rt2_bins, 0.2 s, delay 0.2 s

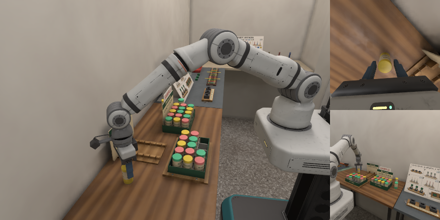R 682 292 57, 0 0 -100, 62 -78 0, 50. Base. Camera 441 801 569, 16 -88 -45, -99 -16 -4

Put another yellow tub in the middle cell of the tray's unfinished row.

0 128 128 128 128 128 128 190 128 128 128
